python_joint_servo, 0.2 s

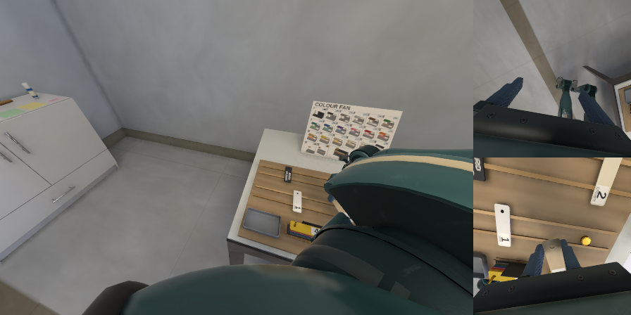R joints 79 117 -113 110 -97 58 23, 172 -562 96, -1 -1 -100, -49 -87 1, 34. L joints 141 64 -124 105 113 -97 36, 405 340 400, 0 0 -100, 0 -100 0, 110. Torso joints 341. Base. Head -35 41. Camera 99 -48 612, 62 -43 -66, -57 -82 0
right.servo_j([1.378, 2.045, -1.972, 1.918, -1.700, 1.009, 0.403])
right.gripper.move(0.034)
left.servo_j([2.459, 1.112, -2.166, 1.831, 1.974, -1.697, 0.631])
left.gripper.move(0.110)
torso.move(0.341)
base.move(0.000, 0.000, 0.000)
head.move(-0.602, 0.720)

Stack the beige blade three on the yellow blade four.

right.servo_j([1.359, 2.061, -1.960, 2.060, -1.769, 1.018, 0.300])
right.gripper.move(0.030)
left.servo_j([2.460, 1.111, -2.165, 1.830, 1.975, -1.699, 0.631])
